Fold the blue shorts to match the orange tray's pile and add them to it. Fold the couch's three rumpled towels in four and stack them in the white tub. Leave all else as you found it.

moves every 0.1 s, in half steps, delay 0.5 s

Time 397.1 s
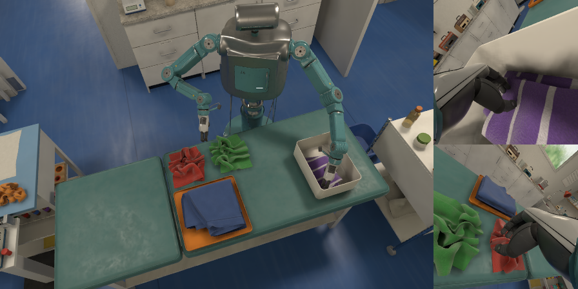C557 R465852494499599490484490402027t515526624i521568625m504568625e417807575 L627880430500600500531500595030t516475624i521430626m504431625e639810521

L506412537502484501500
L504420547499484502500
L502432553497486501500
L496446557497488501500
L490460559497492503500
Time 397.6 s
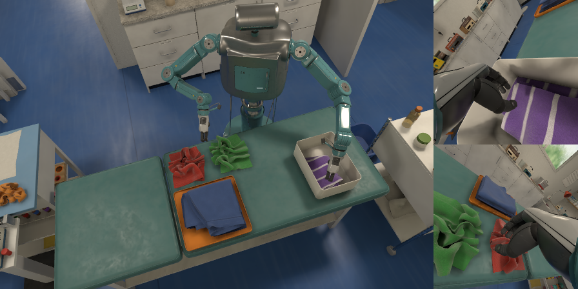C557 R465852494499599490484490402027t515526624i521568625m504568625e417807575 L629859433500600499527500596030t515476624i521431625m504431625e652801527

L488472554497494503500
L490482546497496501500
L492490529
hold
hold
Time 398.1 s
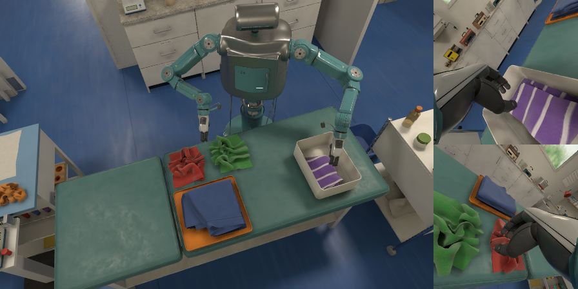C557 R465852494499599490484490402027t515526624i521568625m504568625e417807575 L630842445500600497515502599030t515476624i521431625m504431625e662789536

L500500500
hold
R503500499t500497500i500503500m500503500 L497500501t500503500i500497500m500497500
R514500497500506500500t500492500i500507500m500507500 L482500497498506499500t500506500i500494500m500494500
R528500496500512500500t500493500 L460502492497512501500
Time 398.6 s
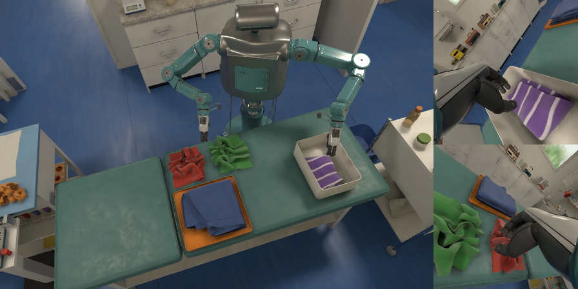C557 R465852494499599490484490402027t515526624i521568625m504568625e417807575 L627837454500600495512505599030t515476624i521431625m504431625e668776542

R546498493500518500500 L434504486499520502500
R558498490500522500500 L416508482499526502500
R568498487502526501500 L407510483497528501500
R571500486502526501500 L407512483497530501500
R573500487499526502500e583534442 L407514483497530501500
R573500487499526502500 L409516484497528501500
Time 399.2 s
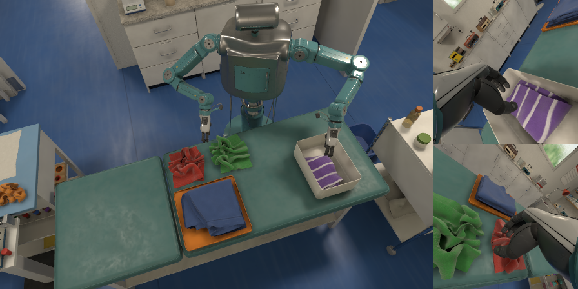C557 R468852493499599490480490403039t515520624i521574625m504574625e419809573 L623837454499600494516506599040t515480624i521426625m504426625e667780541

R575500486500526500500 L410518486497528501500
R577502487500524500500 L410522486497530501500
R578506485500524500500 L411526484497530501500
R580508486500524500500e596506462 L413530485497530501500
R582512486500524500500e597500465 L415536486499530502500
